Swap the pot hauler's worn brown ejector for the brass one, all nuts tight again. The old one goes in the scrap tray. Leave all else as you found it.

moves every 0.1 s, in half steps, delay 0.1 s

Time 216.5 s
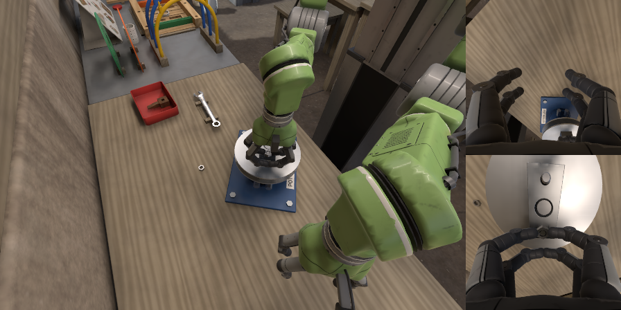C553 R520620337500600500596500471012t518486630i518514630m482506630r482494630e546574408 L534610273500600500401500515069t518542646i518457647m482457646r482543646e585564328

R487500513498620499500
R490500515500620500500
R491500518500618500500t500505498i500493497m500494497r500506497
R495498518500620500500t500502499i500498499m500498499r500502499
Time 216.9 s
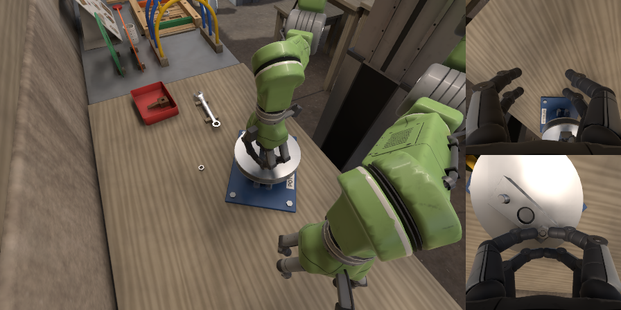C553 R517620339500600500538500408012t518485630i518514630m482506630r482494630e545576409 L534610273500600500401500515069t518542646i518457647m482457646r482543646e585564328

R498498517500604500500t500499500i500501500m500501500r500499500
R500494504500522500500
R501488494500434500500t500498500i500502500m500502500r500498500
R504484487500392500500i500502500m500502500r500498500
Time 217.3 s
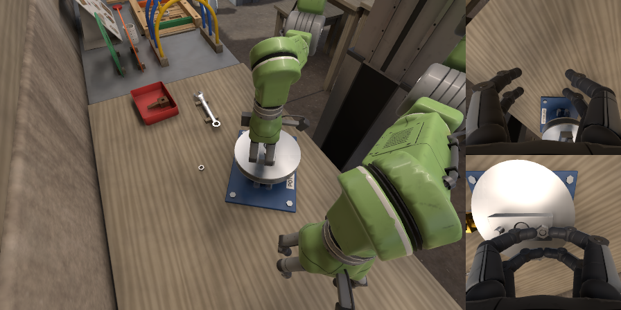C553 R516619341500600500499500400015t518484630i518515631m482507630r482493630e545576410 L534610273500600500401500515069t518542646i518457647m482457646r482543646e585564328

R507486486500386500500t500495500i500506500m500507500r500493500
R511492487500386500500t500495500i500506500m500512500r500488500
R513496491500386500500t500498500i500503500
R514498494499388502500
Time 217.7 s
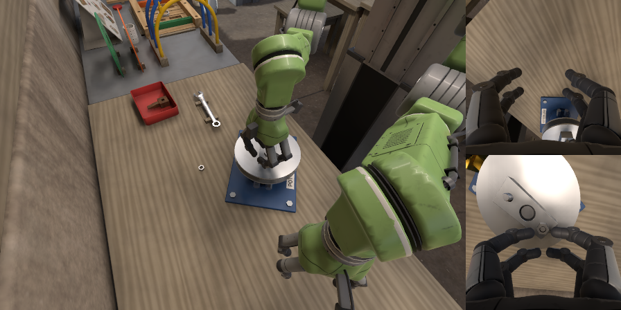C553 R518617337500600500581500441026t518479630i518521631m482518630r482482630e545573407 L534610273500600500401500515069t518542646i518457647m482457646r482543646e586564328

R517500497499388502500
R518500500500386500500
R518498505500386500500
R517498506500386500500
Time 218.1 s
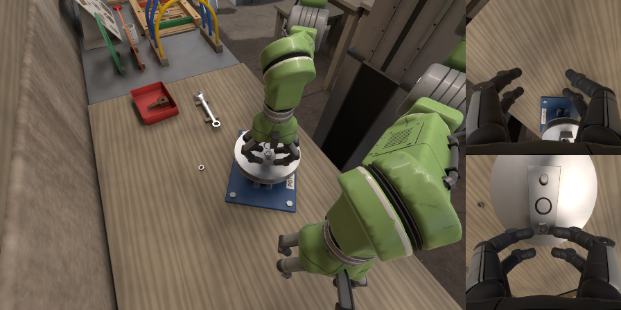C553 R522617337500600500598500520025t518480630i518521631m482520630r482480630e547572408 L534610273500600500401500515069t518542646i518457647m482457646r482543646e585564328

R515500510500386500500
R513504513500388500500
R512510517500388500500t500503500i500497499m500498500r500502500
R509514518499386502500t500506500i500495499m500496500r500504500
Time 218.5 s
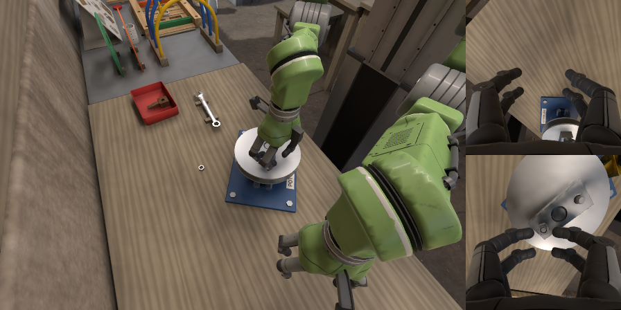C553 R525618338500600500559500580025t518480630i518520631m482520630r482480630e548570411 L534610273500600500401500515069t518542646i518457647m482457646r482543646e585564328

R506512519500390500500i500495500m500496500r500504500
R503506513500430500500i500495500m500496500r500504500
R502502505t500497500i500496500m500496500r500504500
Ri500501500m500496500r500504500
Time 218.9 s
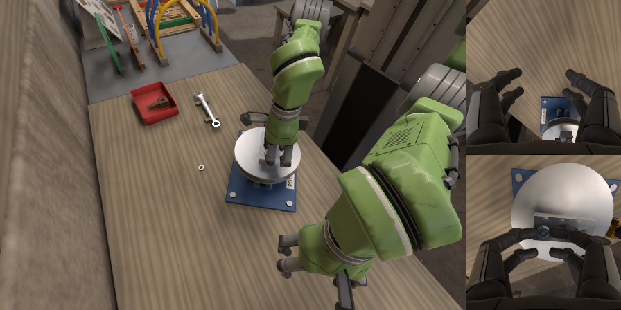C553 R525620341500600500501500600015t518485631i518515631m482516630r482484630e549570413 L534610273500600500401500515069t518542646i518457647m482457646r482543646e585564328

Ri500501500m500496500r500504500
Rm500496500r500504500
Rm500496500r500504500
Rm500496500r500504500
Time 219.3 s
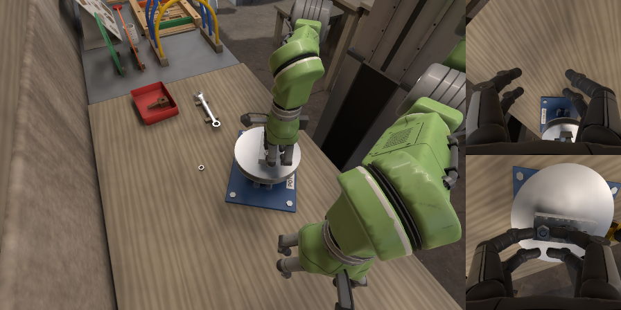C553 R525620341500600500501500600019t518482630i518516631m482510630r482490630e549570413 L534610273500600500401500515069t518542646i518457647m482457646r482543646e585564328

Rm500496500r500504500
Rm500495500r500505500
Rt500503499i500498499m500499499r500501499
Rt500506498i500494497m500496497r500504497
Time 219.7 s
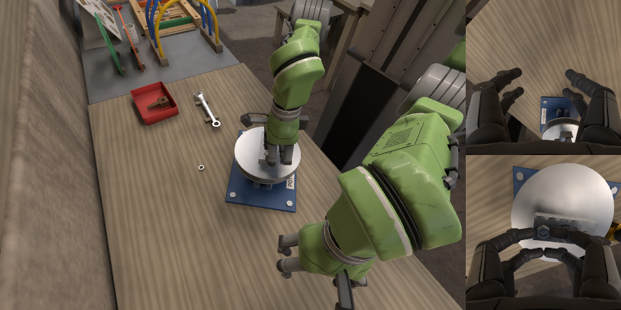C553 R525620341500600500501500600019t518482630i518516631m482507631r482493631e549570413 L534610273500600500401500515069t518542646i518457647m482457646r482543646e585564328

R500498500500524500500t500508498i500490496m500493495r500507495
R497498492500568500500t500506498i500490496m500492496r500508496
R496500487498602499500t500506498m500492496r500508496
R491500487498614499500i500491496
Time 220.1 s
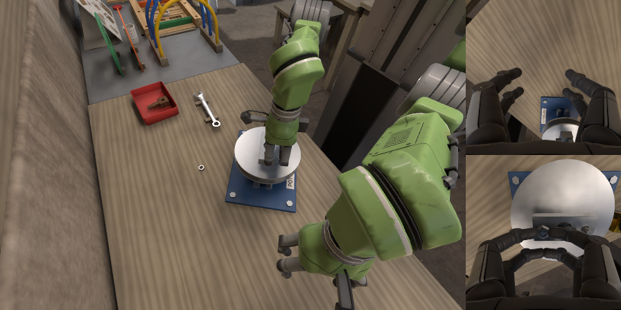C553 R525620339500600500543500590012t518486630i518514630m482506629r482494629e548571412 L534610273500600500401500515069t518542646i518457647m482457646r482543646e585564328

R488498487500616500500
R487500491500616500500
R485500495500614500500
R483500498500614500500
